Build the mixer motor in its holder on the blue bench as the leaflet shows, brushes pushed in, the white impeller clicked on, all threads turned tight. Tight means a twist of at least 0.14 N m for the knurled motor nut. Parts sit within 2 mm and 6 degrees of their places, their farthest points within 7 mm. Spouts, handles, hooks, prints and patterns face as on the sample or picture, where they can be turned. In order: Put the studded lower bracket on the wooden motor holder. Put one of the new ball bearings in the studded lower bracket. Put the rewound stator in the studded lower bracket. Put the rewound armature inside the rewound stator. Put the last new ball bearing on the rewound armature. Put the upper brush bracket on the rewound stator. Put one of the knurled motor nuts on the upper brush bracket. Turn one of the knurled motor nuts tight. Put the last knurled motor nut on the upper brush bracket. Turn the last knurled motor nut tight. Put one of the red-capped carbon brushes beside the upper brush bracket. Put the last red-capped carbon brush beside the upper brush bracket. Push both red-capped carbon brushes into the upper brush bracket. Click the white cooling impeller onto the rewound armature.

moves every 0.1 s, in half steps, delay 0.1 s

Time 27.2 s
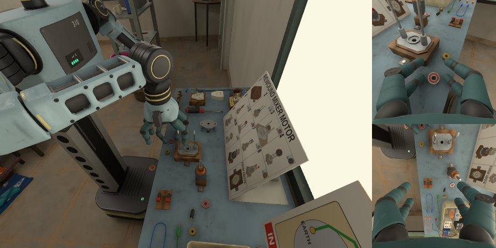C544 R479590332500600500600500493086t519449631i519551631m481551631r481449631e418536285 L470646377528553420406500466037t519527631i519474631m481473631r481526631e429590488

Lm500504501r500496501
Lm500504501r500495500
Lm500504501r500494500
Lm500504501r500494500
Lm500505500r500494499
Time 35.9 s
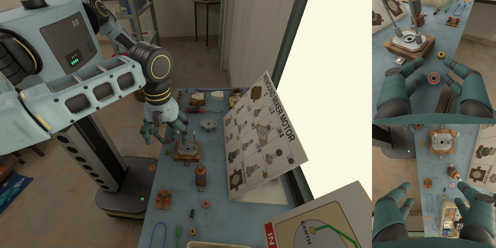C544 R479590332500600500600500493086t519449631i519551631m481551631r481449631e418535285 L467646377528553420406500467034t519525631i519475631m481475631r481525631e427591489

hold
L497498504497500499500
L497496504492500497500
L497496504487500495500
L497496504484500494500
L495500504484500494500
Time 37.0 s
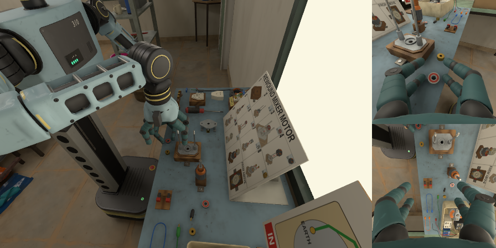C544 R479590332500600500600500493086t519449631i519551631m481551631r481449631e418535285 L466646378530542414406500467034t519525631i519475631m481475631r481525631e424592490

hold
Lm500512500r500488500
Lm500513500r500487500
Lm500511500r500489500
Lm499503501r499497500
Lm497503500r498497500
Lm497502500r497497499
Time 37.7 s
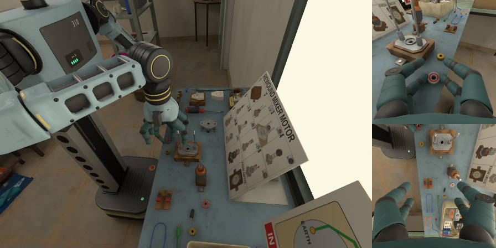C544 R479590332500600500600500493086t519449631i519551631m481551631r481449631e418535285 L466646378530542414406500467034t519525631i519475631m481481632r481518632e424592490

Lm497501500r497498500
Lm497500500r497498499
Lm496499501r497498500
Lm496498501r496499500
Lm496497501r496500500
Lm496497501r496500500
Lm497496501r496501500
Lm497494501r496501500
Lm497493501r496502500
Lm497492501r496503501
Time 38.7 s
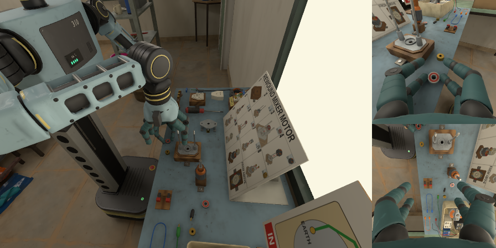C544 R479590332500600500600500493086t519449631i519551631m481551631r481449631e418535285 L466646378530542414406500467034t519525631i519475631m481479633r481520633e424592490

L501500502m500509498r500491498
Lm500509498r500489498
hold
L498498501m499507498r500493499
Lm499507498
L498496501m499507498
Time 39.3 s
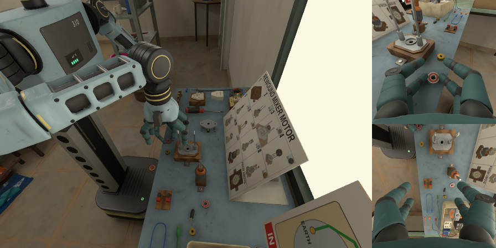C544 R479590332500600500600500493086t519449631i519551631m481551631r481449631e418535285 L466646378530542414406500467034t519525631i519475631m481480633r481517633e424592490

L498496501m499507498r500492498
L498496501m498507498
Lm498507498
Lm498507498
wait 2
L498488501
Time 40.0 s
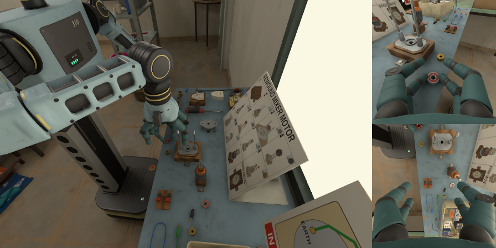C544 R479590332500600500600500493086t519449631i519551631m481551631r481449631e418535285 L466646378530542415406500467034t519525631i519475631m481480633r481517633e424592491

L498478501
L498468501
L498466501
L498474501
hold
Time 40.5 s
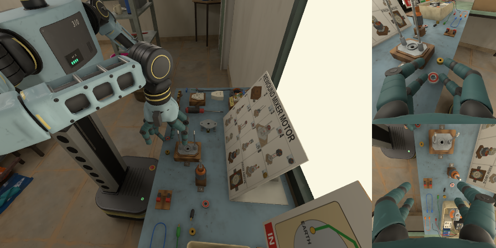C544 R479590332500600500600500493086t519449631i519551631m481551631r481449631e418535285 L466641378530543415406500467034t519525631i519475631m481480633r481517633e424591492

hold
hold
hold
L498476501
L498450501
L498412501
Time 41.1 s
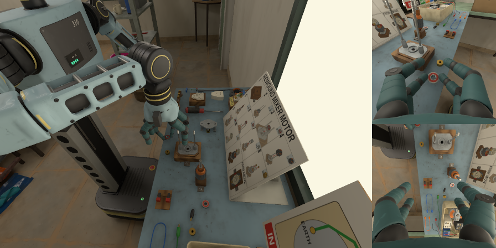C544 R479590331500600500600500493086t519449631i519551631m481551631r481449631e418535285 L466639378530543415406500467034t519525631i519475631m481480633r481517633e424590493

L500384500e514476524
L506364493500492500500e510484515
L516358483499482498500e502504490
L538370464502460499500e483546437
L565388445502438499500e469576375
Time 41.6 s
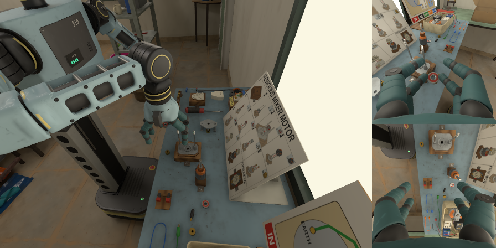C544 R479590332500600500600500493086t519449631i519551631m481551631r481449631e418535285 L468615377534543416408500462034t519525631i519475631m481480633r481517633e425588496

L589418431503416501500e459588316
L602448425501402502500e455570280
L590492433499410503500e457544297
L567530446499426503500e461518339
L538566464500452500500e468508400
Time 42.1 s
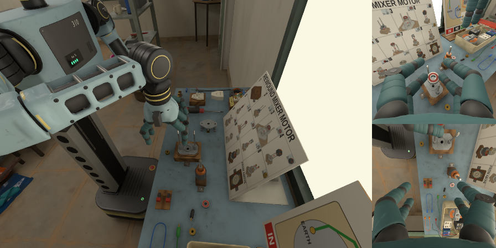C544 R479590331500600500600500493086t519449631i519551631m481551631r481449631e418535285 L486604364571545446440500420034t519525631i519475631m481480633r481517633e419601464

L517588481e473504448
L506602493502488499500e479504479
L499606498e481504493
L497598499e487502495
L496584500
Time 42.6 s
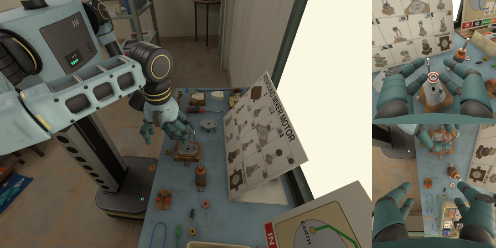C544 R479590332500600500600500493086t519449631i519551631m481551631r481449631e418535285 L491621361579545459454500411034t519525631i519475631m481480633r481517633e414602452

L496556500
hold
L497510504
hold
hold
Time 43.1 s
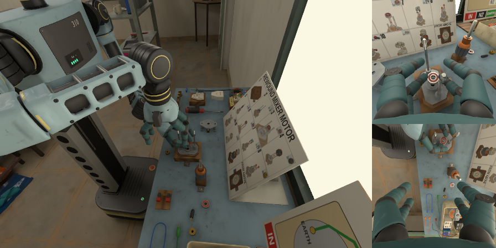C544 R479590331500600500600500493086t519449631i519551631m481551631r481449631e418535285 L490631360579545459454501411034t519525631i519475631m481480633r481517633e412603451

hold
L497510504498502501500
L497520504
L497528504
L497528504
L496522502500502500500
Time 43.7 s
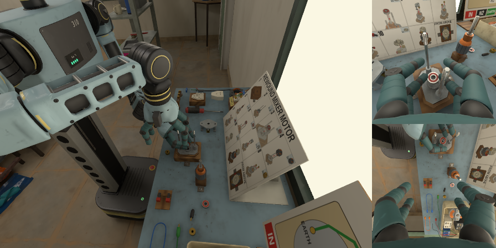C544 R479590331500600500600500493086t519449631i519551631m481551631r481449631e418535285 L490633361579545458453500412034t519525631i519475631m481480633r481517633e412603452

hold
hold
hold
hold
L499498503
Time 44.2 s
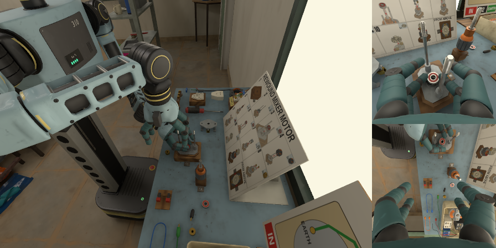C544 R479590331500600500600500493086t519449631i519551631m481551631r481449631e418535285 L490636361578545457452500412034t519525631i519475631m481480633r481517633e411603452

hold
L499500503
L499504503500498500500
L499506503
L499508503
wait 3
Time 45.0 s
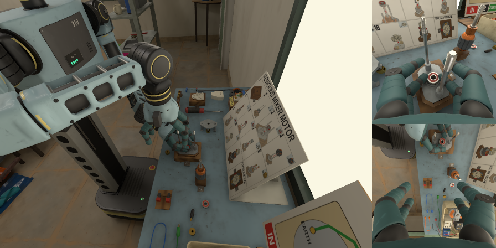C544 R479590331500600500600500493086t519449631i519551631m481551631r481449631e418535285 L490637361579545458453500412034t519525631i519475631m481480633r481517633e411603451

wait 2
Lm500505499r500494499
Lm500502500r500498500
Lt500501500i500499500m500499500r500501500
Lt500504500i500496500m500497500r500503500
Lt500506500i500494500m500495499r500505499
Lt500503500i500497500m500489498r500515497
Lt500499500i500499500m500491498r500511497
